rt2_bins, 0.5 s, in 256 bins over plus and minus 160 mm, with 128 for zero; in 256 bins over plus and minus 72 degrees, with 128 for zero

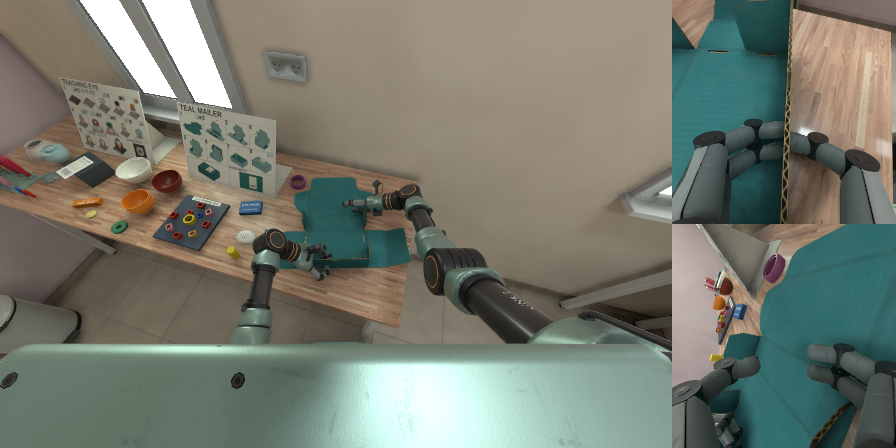R 635 -48 57, 25 82 -51, 40 -56 -72, 45, tips 0 -31 129, 12 30 131, -12 30 131. L 412 24 16, 3 -68 -73, -100 -3 -1, 0, tips 0 9 129, 12 -6 130, -12 -5 130. Base. Head 0 57. Camera 119 -1 739, 54 0 -84, 0 -100 0

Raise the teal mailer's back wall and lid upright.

0 105 126 158 137 128 132 165 128 128 128 128 128 128 128 128 128 128 128 128 128 128 128 255 128 128 128 128 128 128 128 128 128 128 128 128 128 128
